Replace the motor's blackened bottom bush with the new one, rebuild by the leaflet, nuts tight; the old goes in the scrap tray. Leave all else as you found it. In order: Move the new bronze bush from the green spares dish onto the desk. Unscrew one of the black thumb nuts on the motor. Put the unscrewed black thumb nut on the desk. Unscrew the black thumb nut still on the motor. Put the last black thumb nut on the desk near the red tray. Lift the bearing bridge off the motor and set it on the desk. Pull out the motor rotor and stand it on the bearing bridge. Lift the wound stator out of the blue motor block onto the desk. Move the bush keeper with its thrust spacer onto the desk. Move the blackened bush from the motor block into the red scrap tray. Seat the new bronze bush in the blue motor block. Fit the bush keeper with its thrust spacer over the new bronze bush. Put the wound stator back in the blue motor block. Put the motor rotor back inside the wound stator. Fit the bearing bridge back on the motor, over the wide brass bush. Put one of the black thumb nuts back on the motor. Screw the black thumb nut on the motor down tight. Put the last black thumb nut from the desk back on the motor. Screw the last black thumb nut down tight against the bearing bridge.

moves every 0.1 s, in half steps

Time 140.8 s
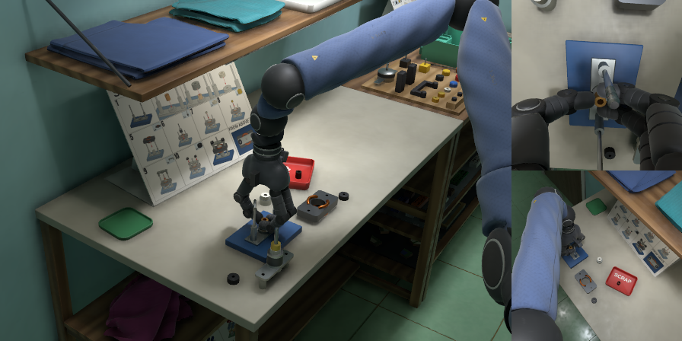C531 R510713561500600501581501441001t500487658i515509660m485511660e611590587

R502502497
R501502498
R502502497
hold
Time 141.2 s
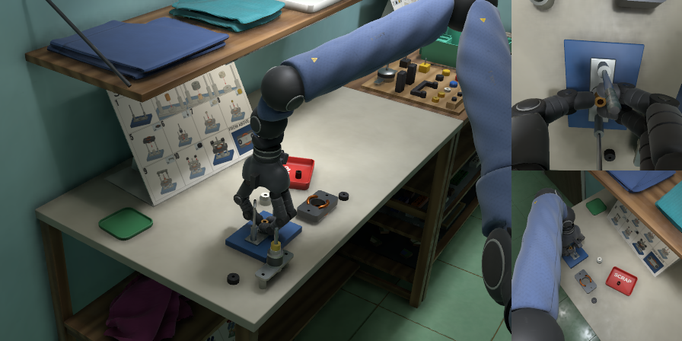C531 R510714561500600501581501441001t500487658i515509660m485511660e611591587

R504498495
R504500495
R502500497497500498500
R501498498492500497500
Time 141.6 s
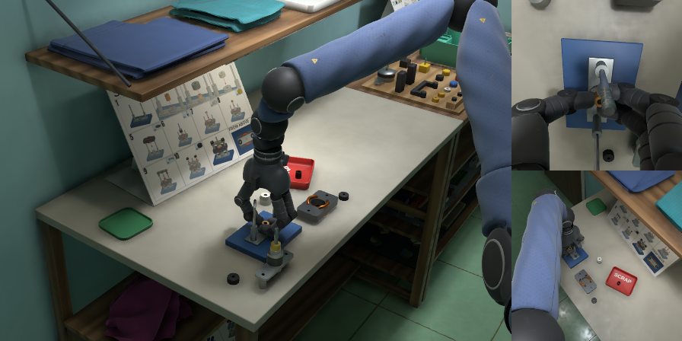C531 R510715561500600500581500441001t500487658i515509660m485511660e610591587

R500500500
R502500501498498499500
hold
R501500498
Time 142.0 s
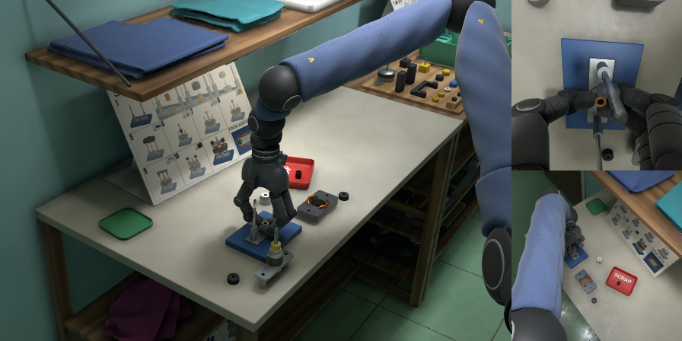C531 R510715561502600497581497442000t500487658i515509660m485511660e610592588

hold
hold
Rt500502499m500497499
Rt500500499i500501499m500499499
Rt500496500i500506500m500504500
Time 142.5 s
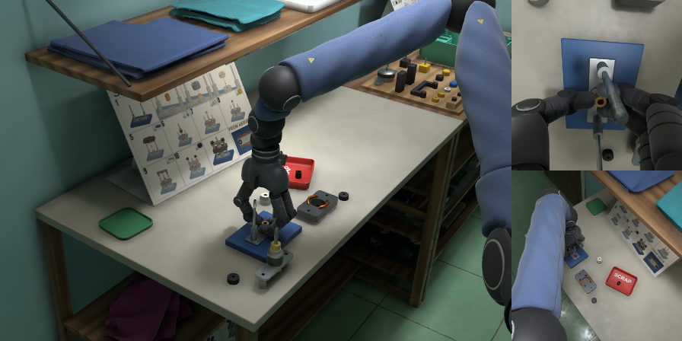C531 R510715561502600497581497442001t500487658i515509659m485511660e610592588

Rt500494501i500509501m500507500
Rt500494501i500508501
Rt500494502i500507501m500506501
Ri500505501m500504501
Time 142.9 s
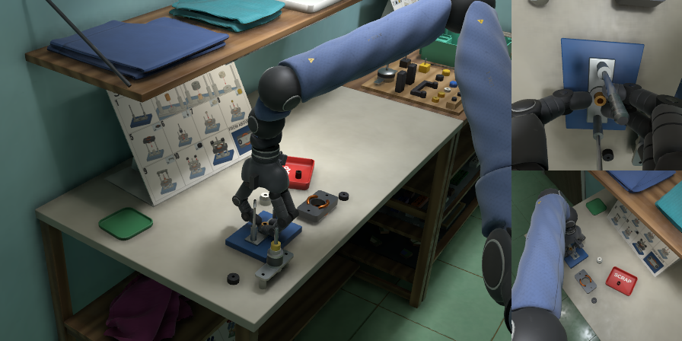C531 R510715561502600497581497442013t500482658i515517659m485517660e610592588

Rt500496502i500504501
Rt500498501
Rt500501500
hold
Ri500502502
hold
R502496497i500501502
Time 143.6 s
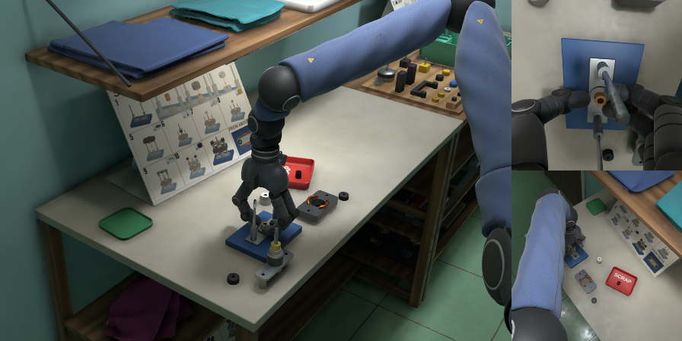C531 R510715561502600497581497442016t500480659i515519660m485519660e610592588

R502480497
R501460498t500495500i500506502m500505501
R501440498t500489500i500510500m500510500
R503426500i500509499
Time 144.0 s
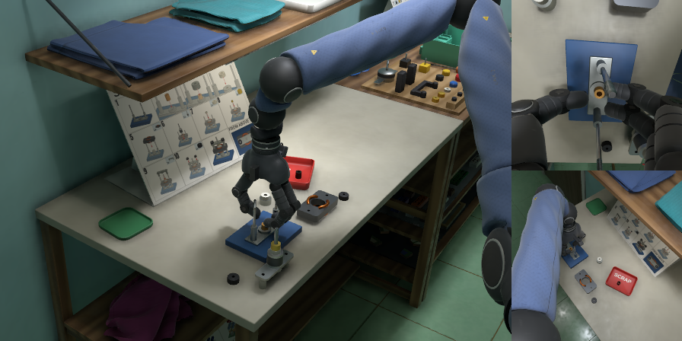C531 R510708561502600497581497442026t500475659i515524662m485524661e612589585

R501410506m500505499
R503402512i500502499
R502404530
R504416546
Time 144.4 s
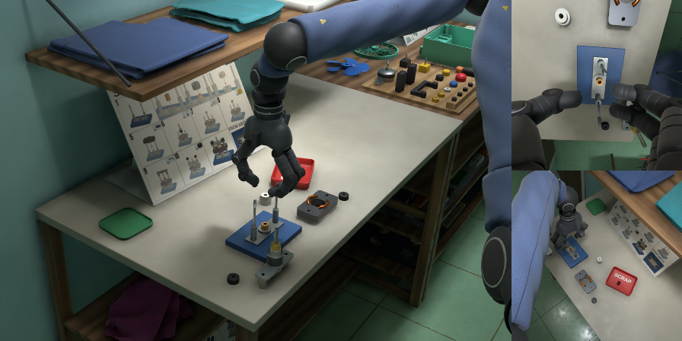C531 R511689564501600497581497442038t500469659i515529660m485529660e618579579

R504450566502502501500
R506486583
R507526589503500500500
R505554585504500501500
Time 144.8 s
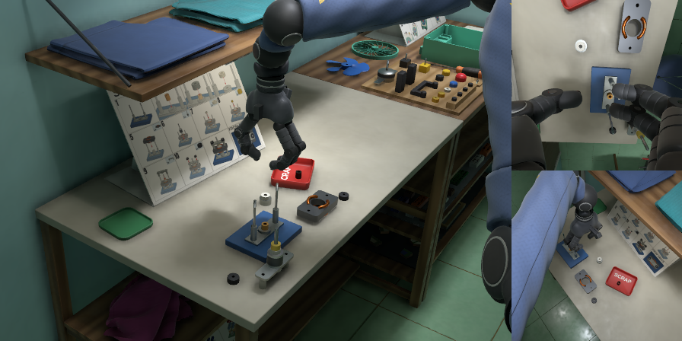C531 R511685581501600497581498441038t500469659i515529660m485529660e620579578

R505572575e489536530
R506580563504500501500
R503584548
R504580534
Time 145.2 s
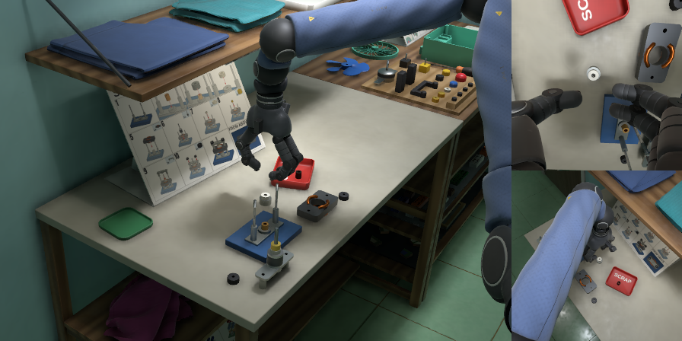C531 R512702595501600498581499441038t500469659i515529660m485529660e618587584

R504564518
R502542507503500502500
R503520500
hold
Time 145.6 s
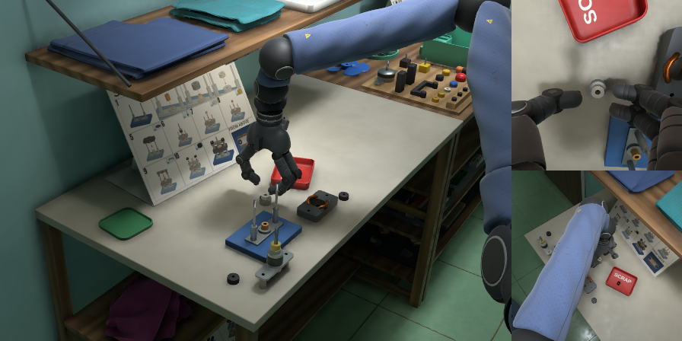C531 R512712598500600500581500441038t500469659i515529660m485529660e618592588

hold
hold
R500508497
R500520497
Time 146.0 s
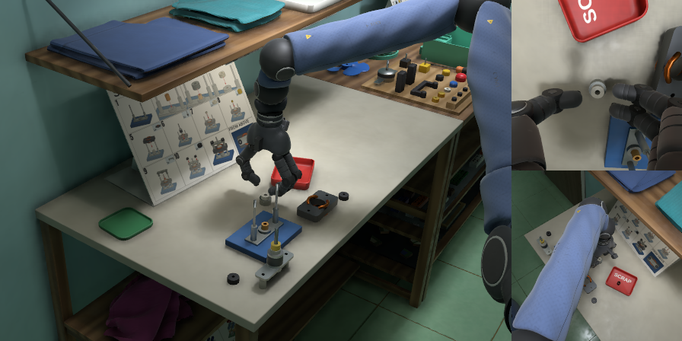C531 R512713598500600500581500441038t500469659i515529660m485529660e618593588

R501532498
R501536498
R501530498
R501520498
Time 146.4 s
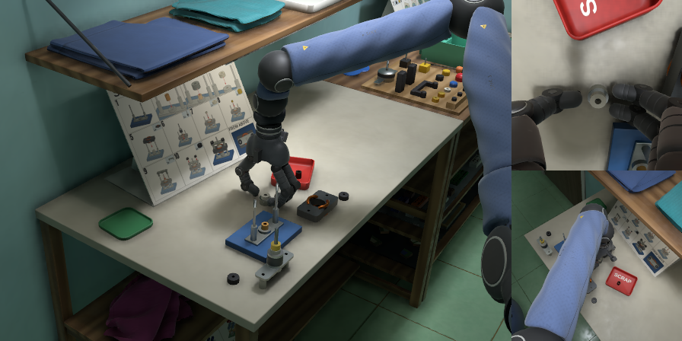C531 R512721598500600500581500441038t500469659i515529660m485529660e616597591

R501510498
hold
hold
Rt500506500i500496500m500496500
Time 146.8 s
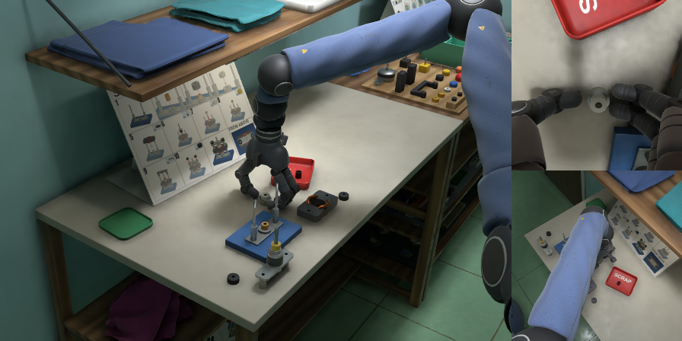C531 R512722598500600500581500441037t500469659i515529660m485529660e616598592

Rt500512500i500488500m500489500
Rt500503499i500499500m500499500
Rt500500499i500498500m500498500
Rt500496500i500499500m500499500
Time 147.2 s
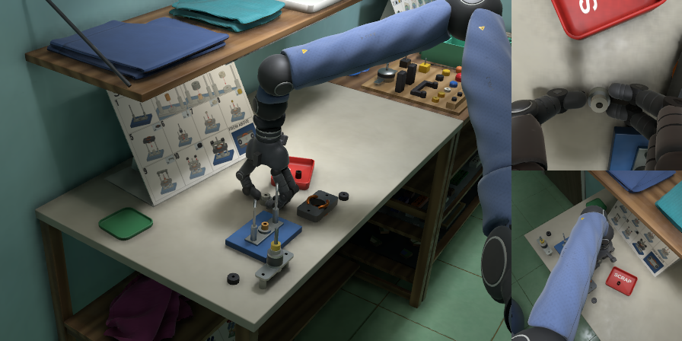C531 R512722598500600500581500441027t500475658i515524660m485524660e616598591

Rt500501499i500495499m500496499
Rt500502500i500497500m500497500
Rt500505500i500495500m500496500
Rt500501500
Rt500502499i500498499m500499499
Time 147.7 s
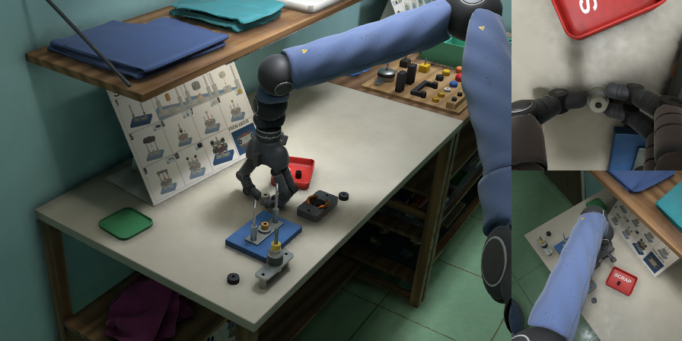C531 R512722598500600500581500441021t500476659i515520661m485520660e616598591

Rt500504498i500497498m500497498
Rt500507496i500496497m500496497
Rt500506497
Rt500507497i500494497m500494498
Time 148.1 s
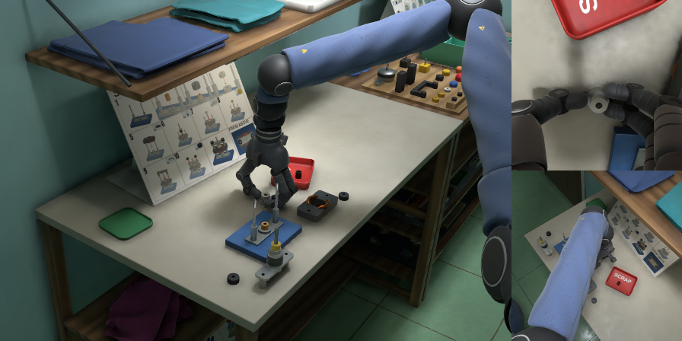C531 R512722598500600500581500441020t500477657i515520660m485520659e616598591

hold
Rt500506498
hold
R501494498
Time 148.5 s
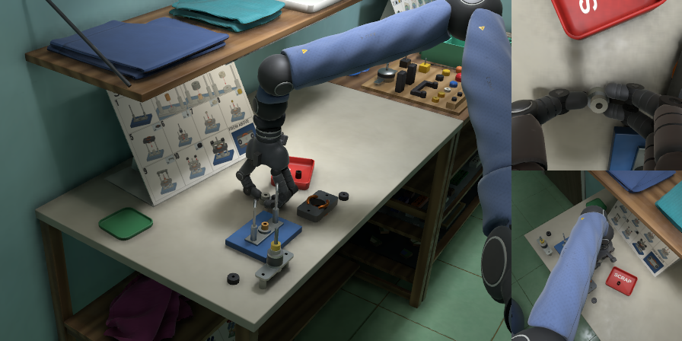C531 R512722598500600500581500441020t500478657i515520660m485519660e616598591

R502478497
R502458497
R502430494
R501412488
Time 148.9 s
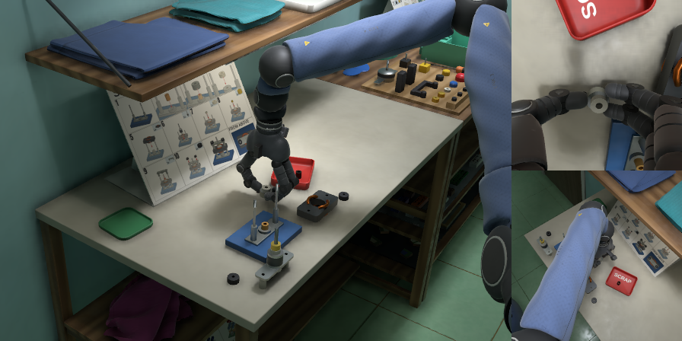C531 R512714598500600500581500441020t500477657i515520660m485519660e618593589

R502398478
R501398466
R499404446
R499418430
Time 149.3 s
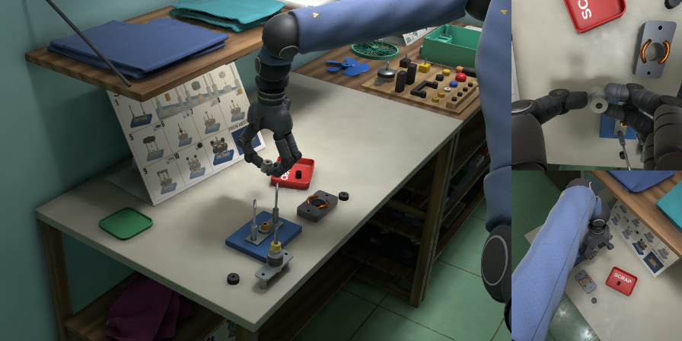C531 R512693591499600500581501441020t500478657i515520660m485519660e621583582

R499442413
R499464400
R499486400
R499502408498500499500
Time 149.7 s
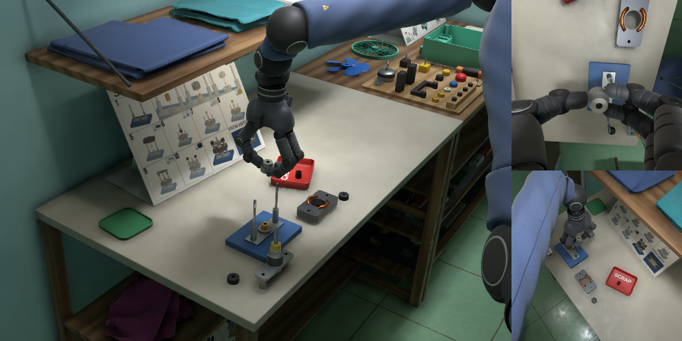C531 R511685571499600501581501441020t500478657i515520660m485519660e620578577

R500508429
R500508452
R501504476
R502500491
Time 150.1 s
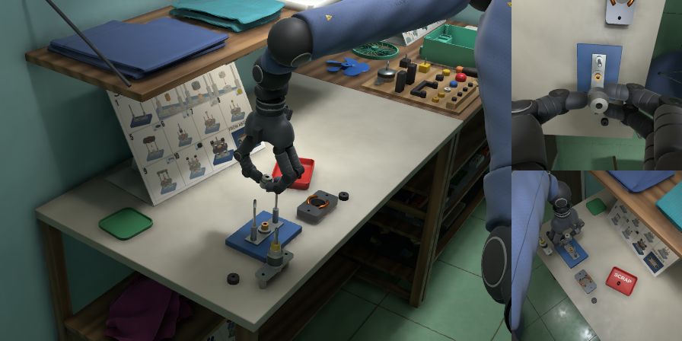C531 R511687560500600501581500441020t500478657i515520660m485519660e618578577

hold
hold
R502514497
R504532498
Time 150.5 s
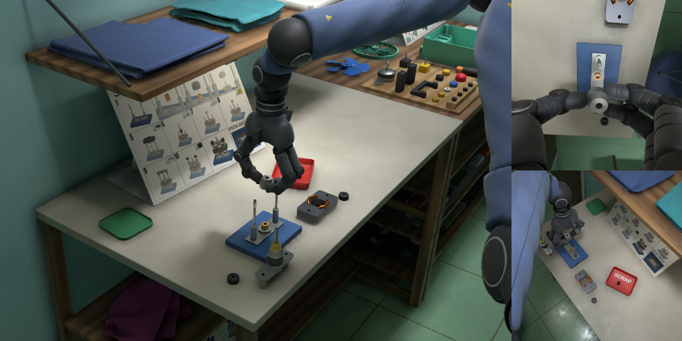C531 R511688560500600500581500441020t500478657i515520660m485519660e618579578

R504552498e488526521
R504564498
R504570498
R501566498
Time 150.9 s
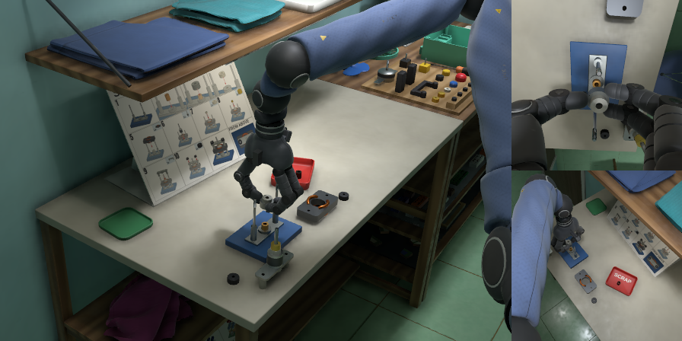C531 R511702560500600500581500441020t500477657i515520660m485519660e615585583

R501552498
R502534497
R502516497
hold
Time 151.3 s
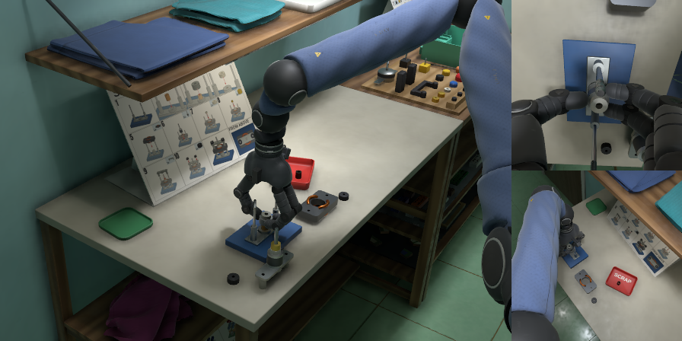C531 R511711560500600500581500441020t500478657i515520660m485519660e612589586

hold
hold
hold
R501500498
R501502498
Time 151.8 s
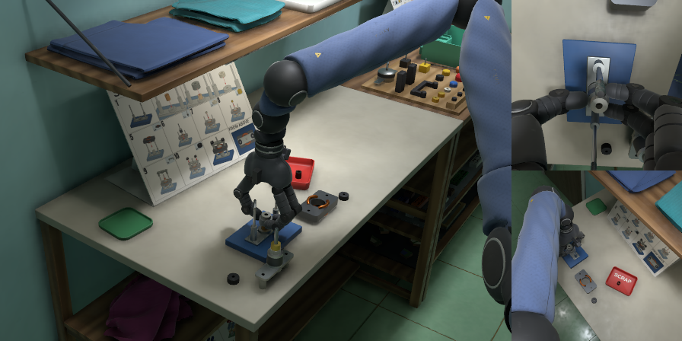C531 R511711560500600500581500441020t500478657i515520660m485519660e612589586

R501502498
R501502498
R500500500
R500500500
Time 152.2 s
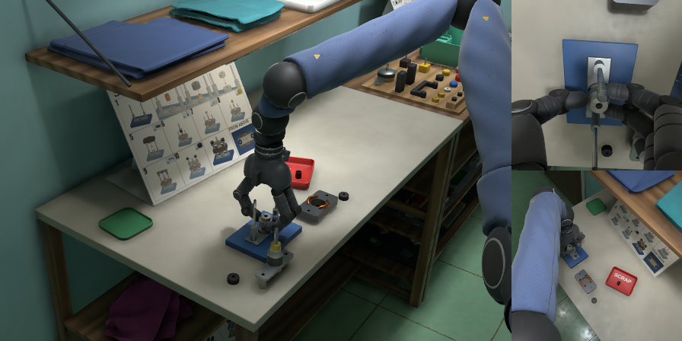C531 R511712560500600500581500441020t500478657i515520660m485519660e612590587

R501502498
R502504497
R503502500
hold
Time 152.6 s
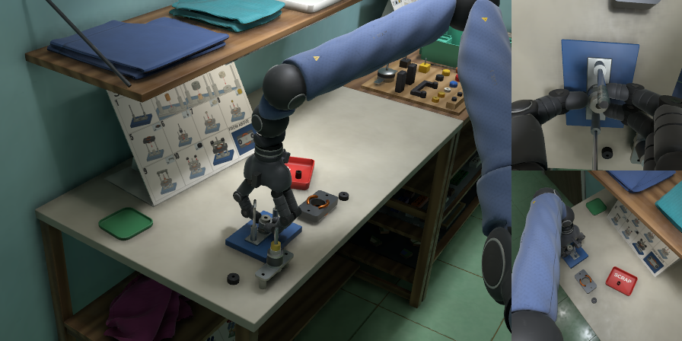C531 R511713561500600500581500441020t500478657i515520660m485519660e611591587

hold
hold
R500500497498500499500
R500504497495500496500
R501506498494500495500t500505499i500493497m500493497
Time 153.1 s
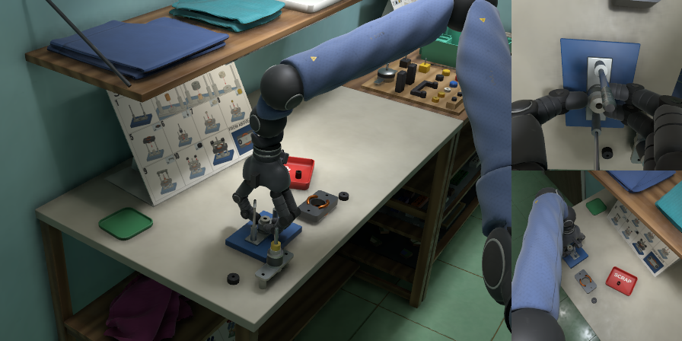C531 R511714560502600498581497441020t500477657i515520660m485519660e610591587

R503504500496500495500t500504499i500495498m500495498
R501500498498500496500t500502499i500498499m500498499
Rt500500499i500501500m500501500
R501498498t500498500i500503500m500503500
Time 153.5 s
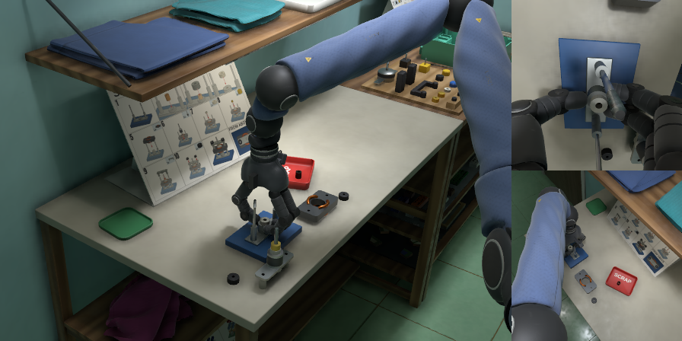C531 R511715560504600496581494441022t500476658i515520660m485520660e609591587

Rt500497500i500503500m500503500
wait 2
Ri500502500m500502500
hold
Rt500500501
hold
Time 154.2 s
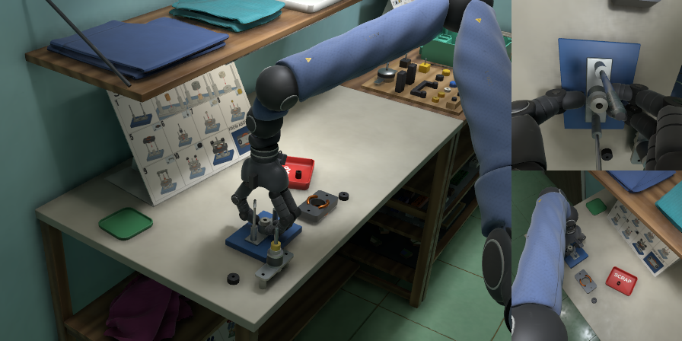C531 R511715560504600496581494441028t500474658i515524660m485524660e609591587

hold
R501482498
R501468498
R502462497
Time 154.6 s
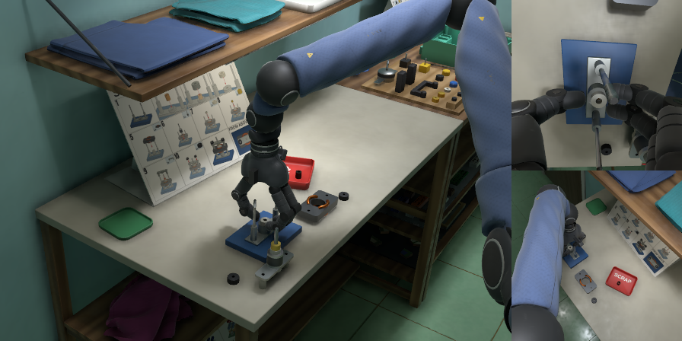C531 R511711560504600496581494441028t500474659i515524660m485524660e609590586

R502468497
R501480498
hold
R503496500
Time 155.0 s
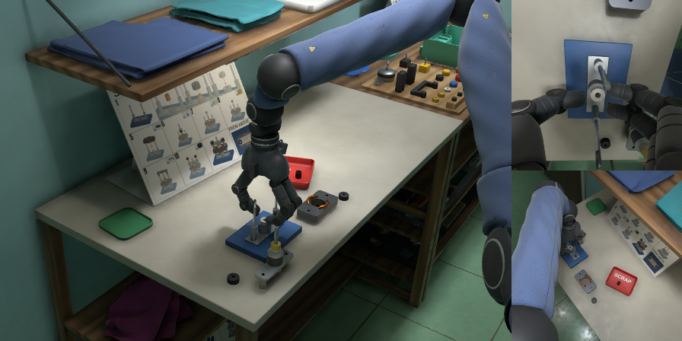C531 R511708560504600496581494441028t500474659i515524660m485524660e611588585

hold
hold
hold
Rt500498503i500503503m500503503
Rt500485513i500516513m500517513
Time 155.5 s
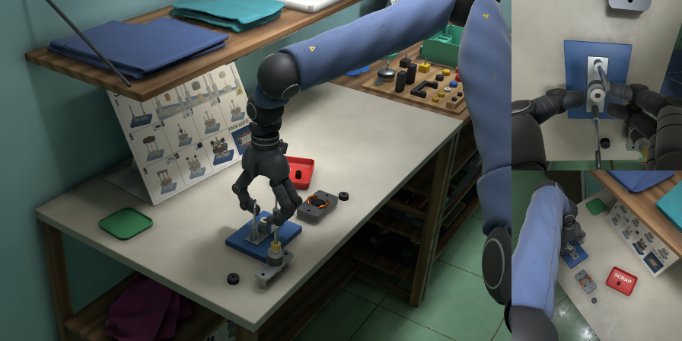C531 R511708560504600496581494441032t500472661i515526662m485526662e611588585

Rt500464520i500540520m500540520
Rt500444515i500550515m500550515
Rt500453505i500543505m500543505
Rt500470497i500524499
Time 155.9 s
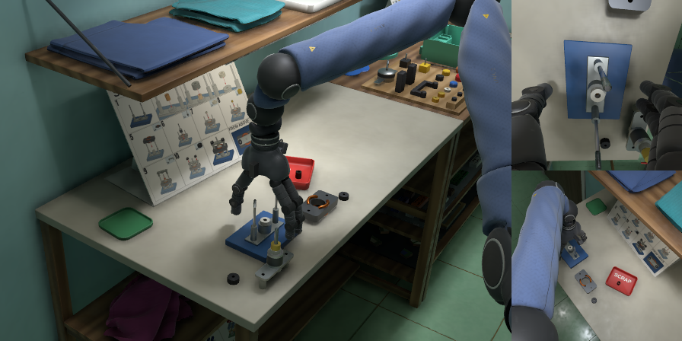C531 R511708560504600496581494441142t500415679i515580680m485580680e611588585

Ri500515498m500515498
Ri500508498m500508498
hold
R508494503t500508500i500492500m500491500
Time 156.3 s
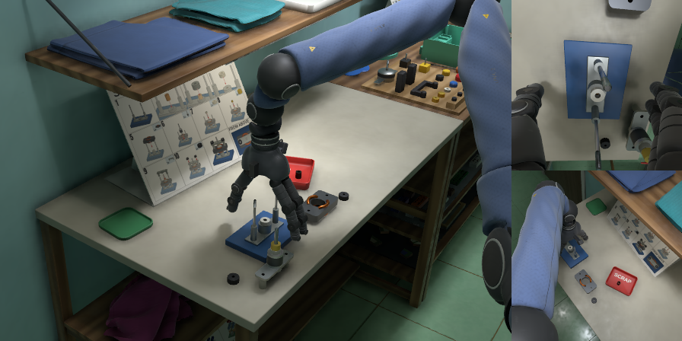C531 R511708561504600496581494441152t500408677i515590678m485590678e611588585

R517488511t500512500i500488500m500488500
R532484525500500503500t500512500i500489500m500489500
R546484538t500509499i500490499m500490499
R560486550503500502500t500507500i500490500m500489500
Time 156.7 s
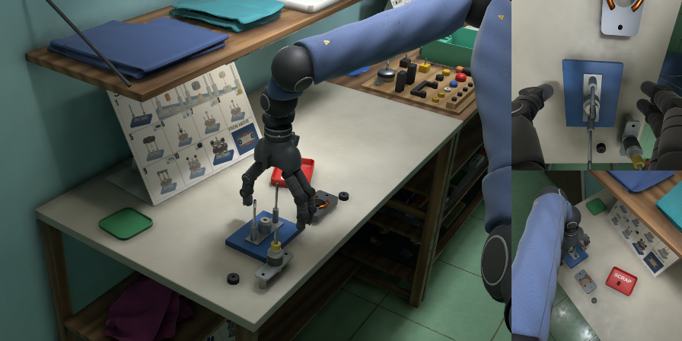C531 R519705567503600496581496441128t500423677i515574678m485574678e620589586

R569488559t500506500i500489500m500489500e579496493
R573490562503500502500t500506500i500489500m500488500e583494488
R575492563503500502500t500507500i500489500m500489500e581496487
R570496560504500501500t500508500i500489500m500489500
